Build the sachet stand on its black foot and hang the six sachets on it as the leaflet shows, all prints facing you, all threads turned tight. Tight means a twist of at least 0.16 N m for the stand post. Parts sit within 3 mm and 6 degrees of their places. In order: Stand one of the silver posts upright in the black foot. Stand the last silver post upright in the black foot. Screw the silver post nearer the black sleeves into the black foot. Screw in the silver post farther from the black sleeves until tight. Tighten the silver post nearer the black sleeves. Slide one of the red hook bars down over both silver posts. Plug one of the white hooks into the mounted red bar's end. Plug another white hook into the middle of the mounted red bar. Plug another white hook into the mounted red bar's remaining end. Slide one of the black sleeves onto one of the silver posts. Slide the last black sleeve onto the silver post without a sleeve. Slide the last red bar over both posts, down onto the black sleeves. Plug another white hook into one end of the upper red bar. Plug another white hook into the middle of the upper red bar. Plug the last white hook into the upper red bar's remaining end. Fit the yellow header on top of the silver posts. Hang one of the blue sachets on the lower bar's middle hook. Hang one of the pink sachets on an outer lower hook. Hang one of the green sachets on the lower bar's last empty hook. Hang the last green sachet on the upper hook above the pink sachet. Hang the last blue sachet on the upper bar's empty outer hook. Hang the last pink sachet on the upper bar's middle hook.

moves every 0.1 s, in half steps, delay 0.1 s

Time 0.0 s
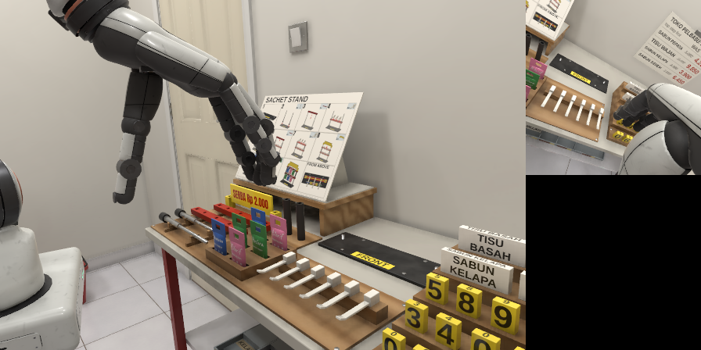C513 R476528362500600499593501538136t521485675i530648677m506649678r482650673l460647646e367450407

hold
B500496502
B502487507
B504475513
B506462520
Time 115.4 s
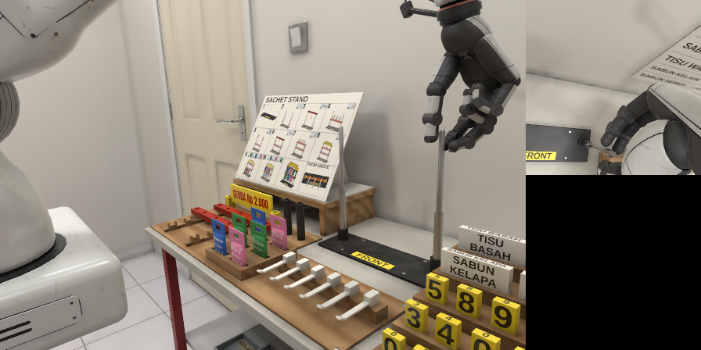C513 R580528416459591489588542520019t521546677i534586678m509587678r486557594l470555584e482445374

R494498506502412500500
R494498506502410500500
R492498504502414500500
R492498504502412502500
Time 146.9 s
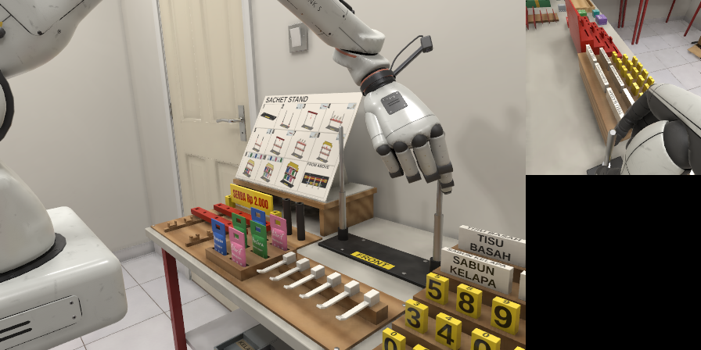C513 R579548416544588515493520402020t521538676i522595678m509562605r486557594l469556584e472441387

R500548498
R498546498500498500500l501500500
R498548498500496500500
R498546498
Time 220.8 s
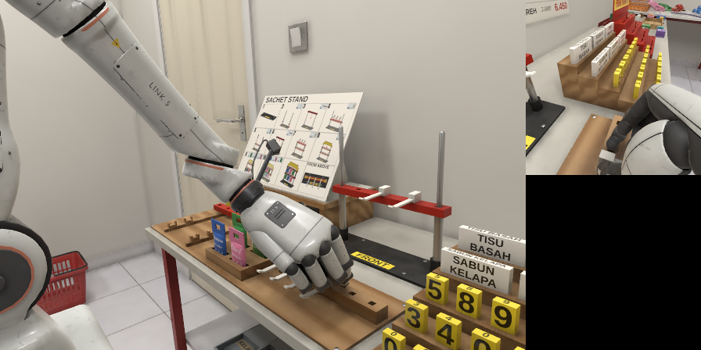C513 R526584401541586530558500419008t521545676i522587678m508562605r486557594l469555584e425457356

R500500498
hold
hold
hold
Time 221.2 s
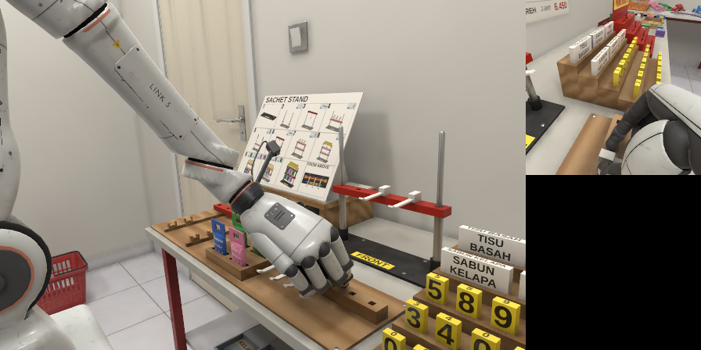C513 R526584401541586530558500419008t521546676i523587678m508562605r486557594l469555584e425457357

Rm499500500
Rt500504500i500496500
hold
Rt500504500i501496500
Rt500504500i501496500
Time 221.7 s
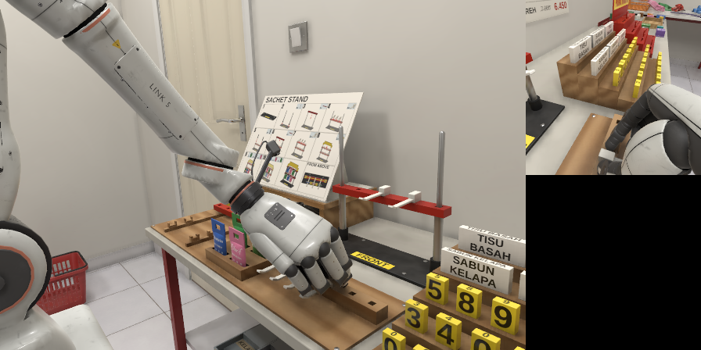C513 R526584401541586530558500419003t522548676i524584678m507562605r486557594l469555584e425457357

Ri500496500
Rt500502499i500498499m501500500
Rt500508497i500492497m501500497r500501497l501501498
Rt501515495i501487495m501500495r500500496l501501496
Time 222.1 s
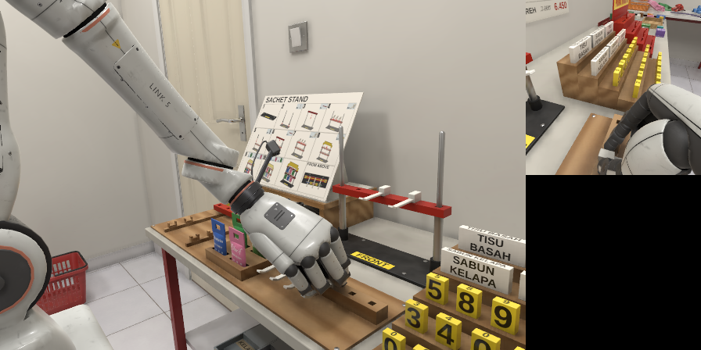C513 R526584401541586530558500419001t522549677i524582678m507562605r486557594l469555584e425457357

Rt500509498i500493498r500500496
Rt500506498i500495498m501500495r500500496l501501496
R500494500t501506498m501500496r500500496l501501497
R500488498i500494498m501500496r499500496l501501497
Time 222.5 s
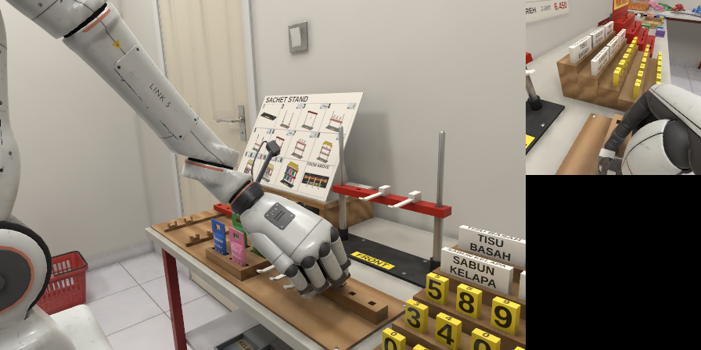C513 R526584401541586530558500419000t521551676i523581678m508562600r486557589l470557580e425457357

R500470500m500500496r499501496l500501497
R502450502
R507434516t501507498i501493498m500500496r500501496l500501497
R511428534498502500500m500500496l500501497
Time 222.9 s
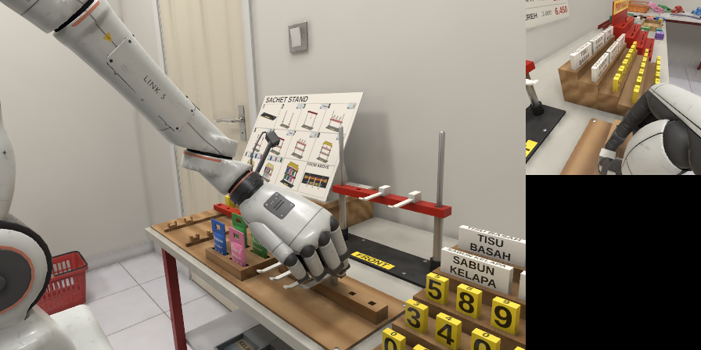C513 R526578401541586530558500419000t521550676i523581678m509563595r486558584l470558576e422457353

R516430555t501509498i502491497m500500496r500501497
R517438577498502500500t501511497i502490496m500501497r500502498
R519446593498502500500t501512497i502488496m500501498l500500499
R520452595498502500500t501514496i501487496r499502499
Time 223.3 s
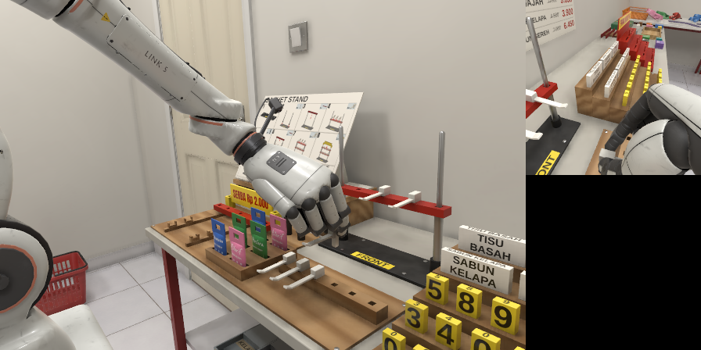C513 R529563412542587528557499418000t521551676i523581677m509563590r486559580l469559573e421457354

R520452597500502500500t502516495i502485495r499502499
R520450597500502498500t502515495
R529458591500502498500t502516495i503484494
R543466584
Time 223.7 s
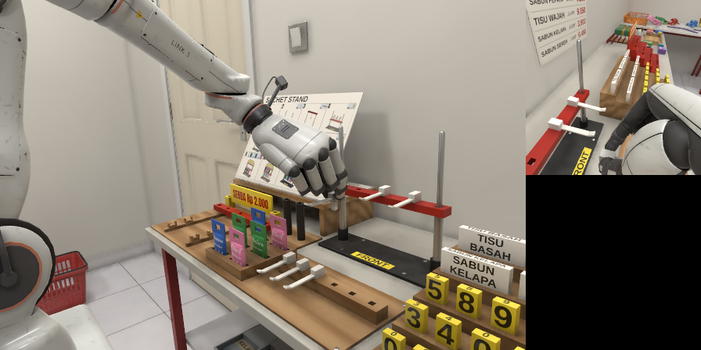C513 R533553433543587525555497416000t521551676i523581678m509564589r485561579l469559572e429459366

R555480570500500500500
R558494554
R551504538
R535506521
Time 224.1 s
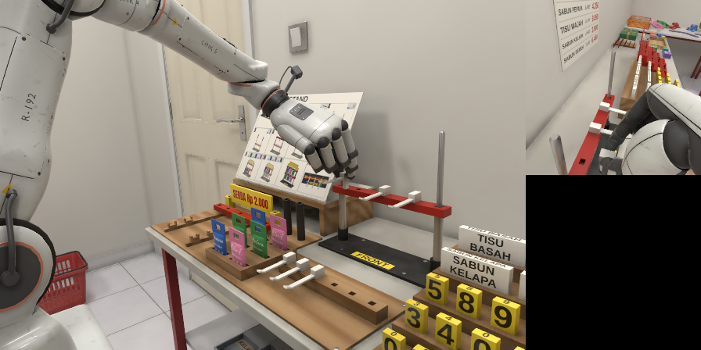C513 R544548449542588523554496416000t521551676i523581678m509564589r485561579l469559572e438465379

R518502507
hold
R500498498t501511497i501489497
Rt501506498i500494498m500501499
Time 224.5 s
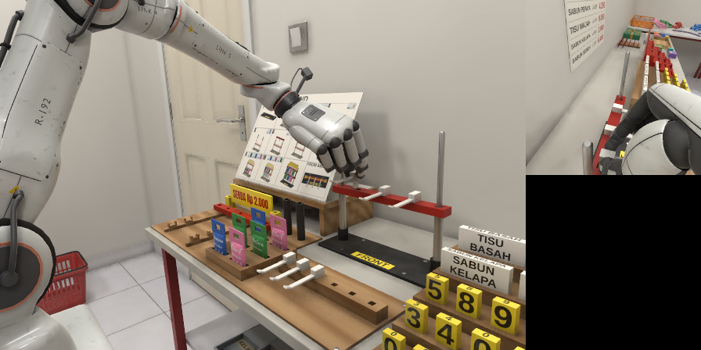C513 R549549452543587524554497416000t521551676i523581678m509564589r485561579l469559572e442467383

Ri501493498
R500498498
R504498502
R506500504502502498500
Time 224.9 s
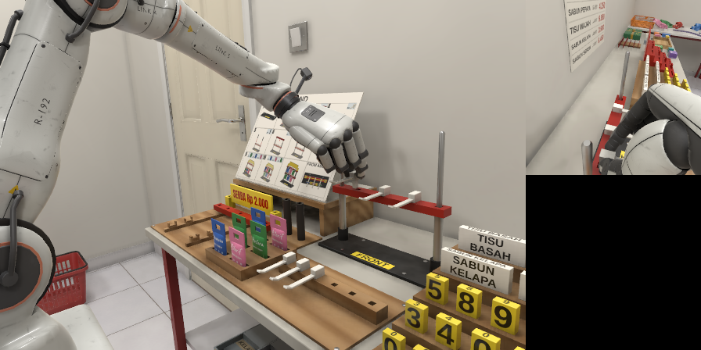C513 R549549452543587524554497416001t520550676i523581678m509565588r485561579l469559572e442467383

R508504504
R506506504
R504506502
R500506500
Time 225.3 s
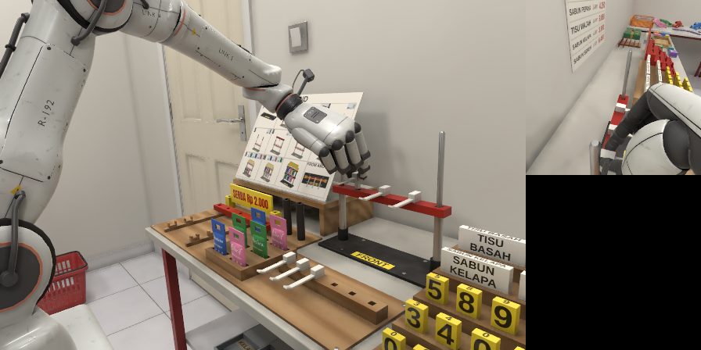C513 R551550454544587524553497415001t520550676i523581678m509565588r485561579l469559572e443468384

R500504498
R500502498
hold
hold
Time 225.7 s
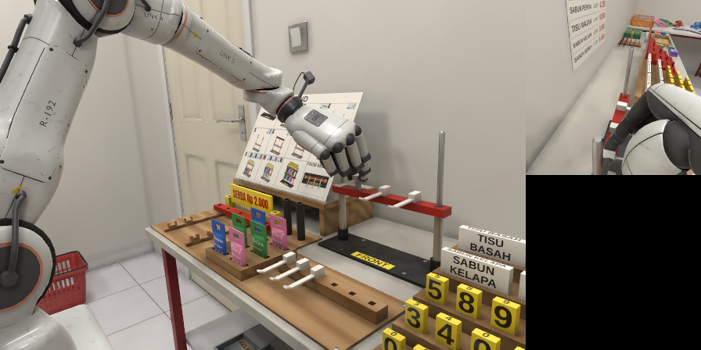C513 R551551454544587524553497415001t520550676i523581678m509565588r485561579l469559572e443469385

R498498496
hold
hold
R500498498
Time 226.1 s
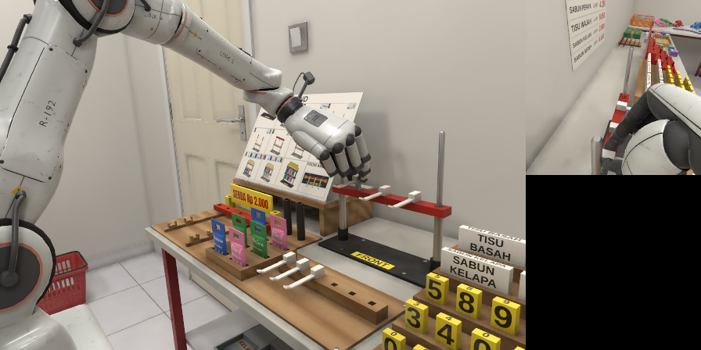C513 R551552454544587524553497415001t520550676i523581678m509565588r485561579l469559572e443469385

hold
hold
hold
R498500496
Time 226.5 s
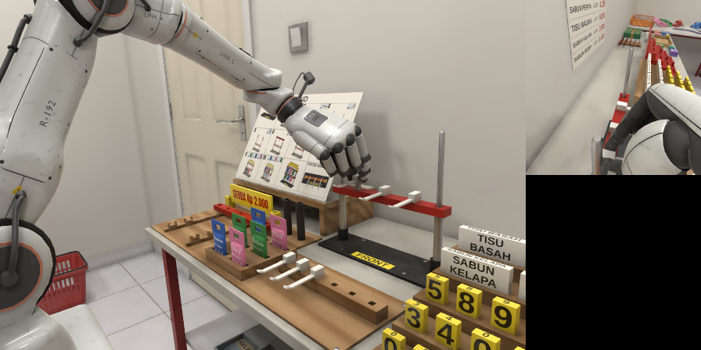C513 R551552454544587524553497415001t520550676i523581678m509565588r485561579l469559572e443469385

R500504496500502500500
R500510498
R500514500498500500500
R500512498498500500500
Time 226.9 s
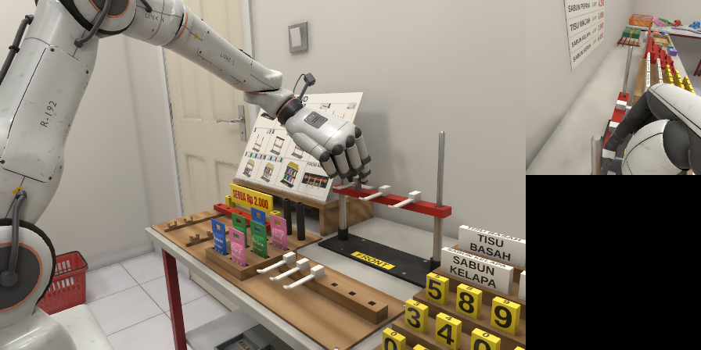C513 R551553454544587524553497415001t521550676i523581678m509565588r485561579l469559572e444469385

R500506498
R500502498
hold
hold
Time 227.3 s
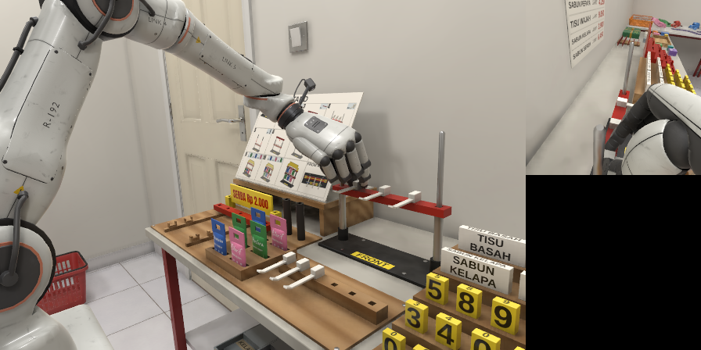C513 R551555454544587523553496415001t521550676i523581678m509565588r485561579l469559572e444470386

Rt501505499i501495499
Rt500502500i500498500
Rt500499500i500501500
Rt500498500
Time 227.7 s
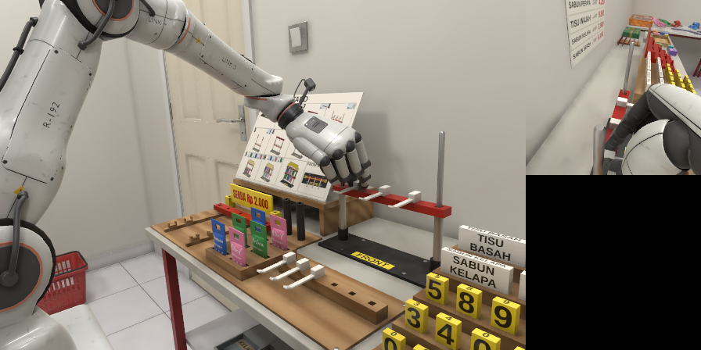C513 R551555454544587523553496415002t520550676i523582679m509565588r485561579l469559572e444470386

Ri500501499
Rt500497500i499502500
hold
Ri500502500
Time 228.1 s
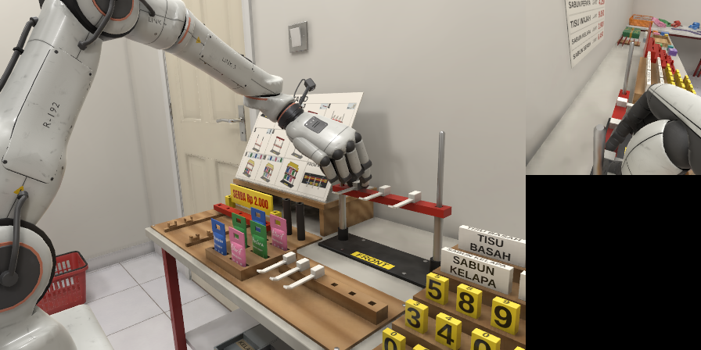C513 R551555454544587523553496415005t521548676i523584678m509565588r485561579l469559572e444470386

R498496496t500498500
R494490494
R490480490t500499500i499501500m500500503r500499502l500499502
R483472487t501501500i499501500m500500506r501498506l500498505
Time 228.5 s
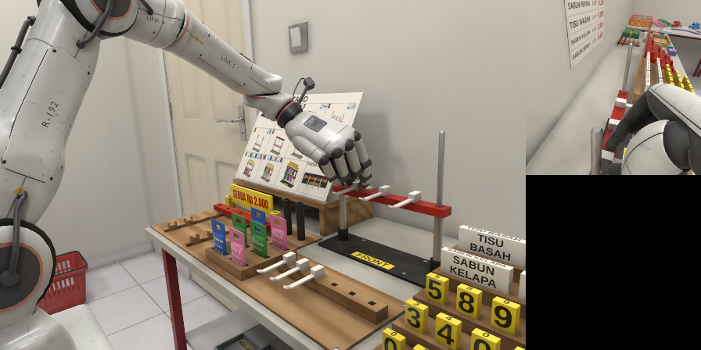C513 R550554454544587523553496415008t520546676i523585678m509565589r485561579l469559572e444469386

R481470483t501501500i499501500m500498506r501495507l501496506
R481472485m500498510r500498508l501498507
R486478489i500501500m499500506l501500505
R492488492t500499500m499502505r499501505l501500505
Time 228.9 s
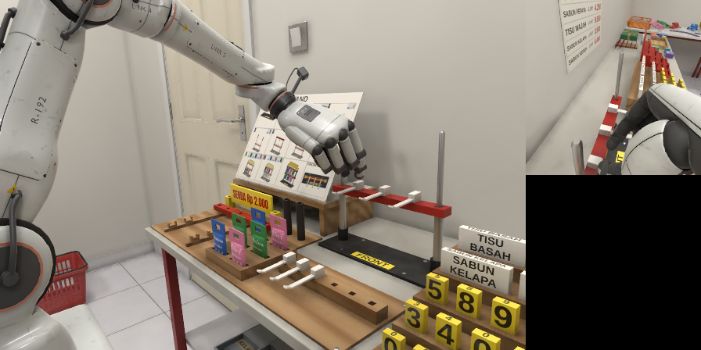C513 R547548451544587523553496415007t521546676i522587678m510562599r486557589l469555580e440466382

Rm499500503r500500503
Rm500500503r500500503
Rm500500502
Rm500500502
Rt500494502i500509502m500500506
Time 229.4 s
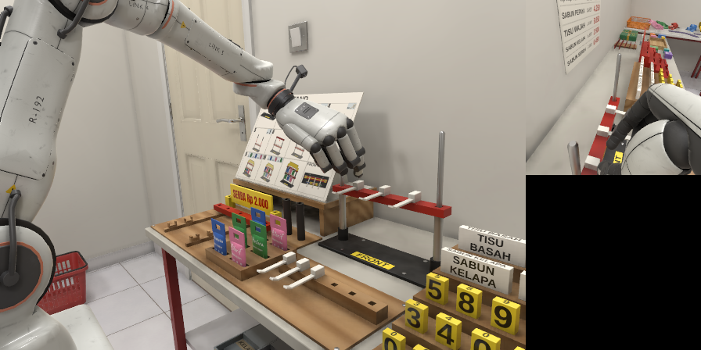C513 R546547450544587523553496415009t521546676i522588678m509563603r486558593l470555584e439466381

Rt500475504i501528504m499501528
Rt500458502i505543502m497529559
Rt501454498i506541498m496575563
Rt501467496i509531495m501572539
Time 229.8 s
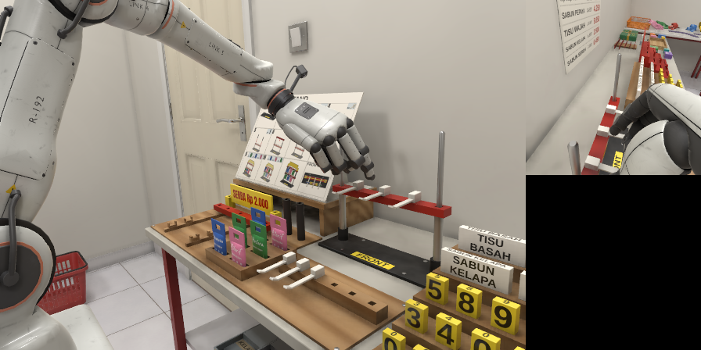C513 R546547450544587523553496415069t521512680i525625682m506579655r486558593l470555584e439466381

Rt500480496i507517496m503545510
Rm503521500
hold
hold
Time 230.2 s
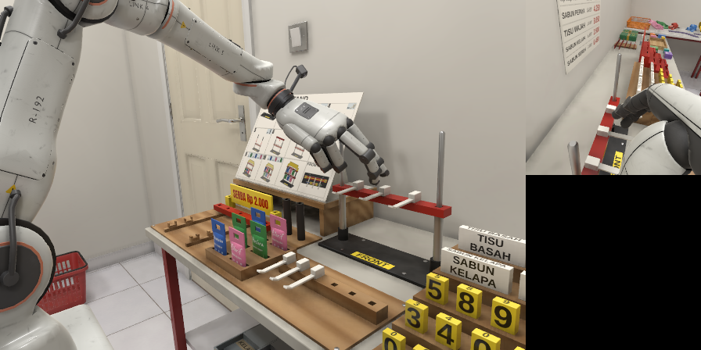C513 R546547450544587523553496415136t521485675i533648677m508646678r486558593l470555584e439466381

R496498496498498502500t500508501i500493501m500495500
R492496496496496504500t500514501i500488501m500488500
R486494495494494506500t500516501i500486501m500488500
R480492495492492508500t500513500i500488500m500488500
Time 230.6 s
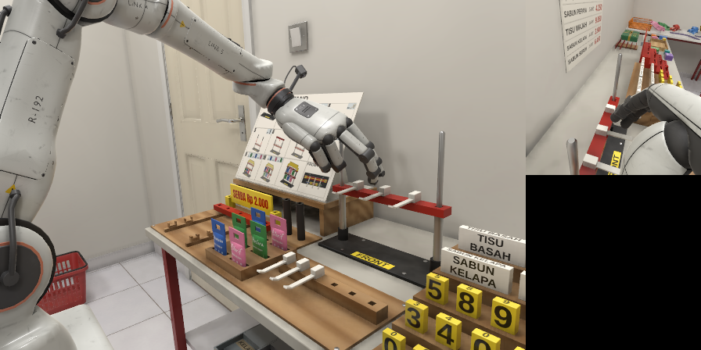C513 R545547450542588522554495416122t521496676i533638678m508639678r486558593l470555584e439466380

R478492493490488510500t500513500i500489500m500488500
R478494493490488512500t500514500i500489500m500488500
R478494493491488514500t500514500i500489500m501488500
R478492495490488512500t500511500i500489500m501488500
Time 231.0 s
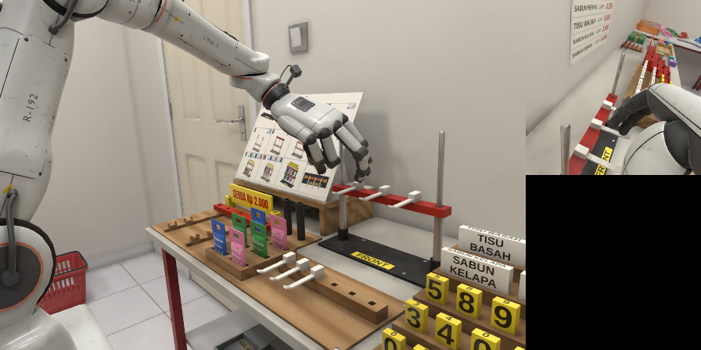C513 R540546449533593519561494421089t521513677i533623678m508624678r486558593l470555584e438464379

R476492495490488512500t500510500i500489500m500488500
R476492495490488512500t500508500i500488500m500488500
R478492495490488512500t500508500i500488500m500488500
R478494493490488512500t500508500i500487500m500488500
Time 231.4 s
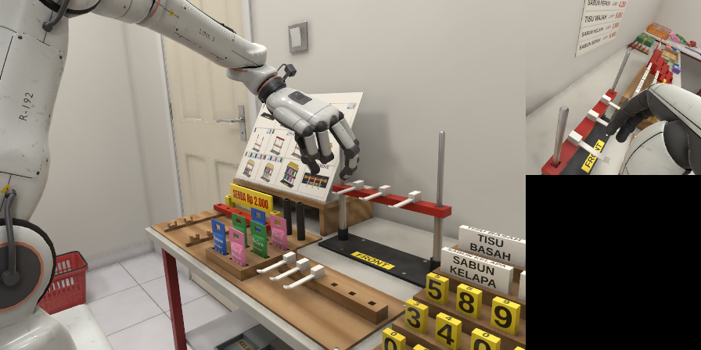C513 R534545448523596514569494428060t521526677i533607678m509608678r486558593l470555584e436464377

R476494493490488512500t500509500i500494500m500490500
R476494495490488512500t500508500i500494500m500495500
R478494495490488512500t500503500i500497500m500497500
R478494495490488512500t500499500i500498500
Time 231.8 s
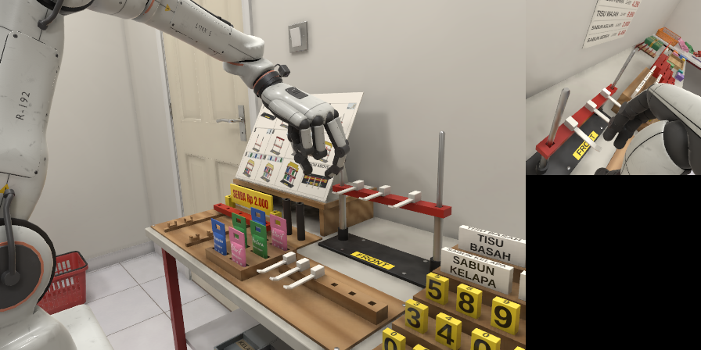C513 R529545447513599508576496435040t521536677i533597678m509597678r486558593l470555584e435463376

R478494495490488512500t500504499i500497499m500497499r500500499l500500499
R478496497490488512500t500502500i501500500m499500500r500499500l500500501
R480500505494486508500t500501500m500501500
R483506515498486506500i500501500r500500501
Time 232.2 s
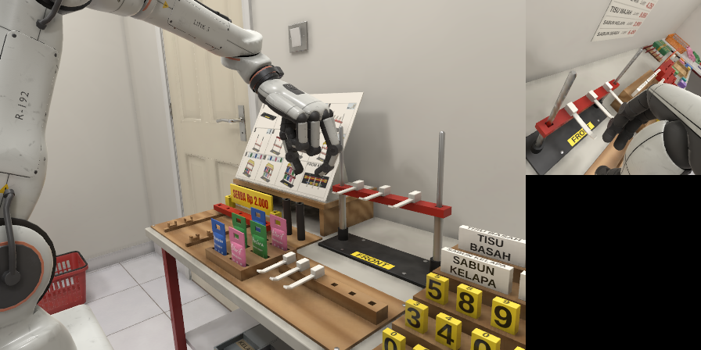C513 R524544446503600502582498442036t521538676i534595678m509595678r486557593l469555584e435463376

R487514525500484502500l501500500
R489520534504482500500
R489522538506480498500
R490522540506482498500
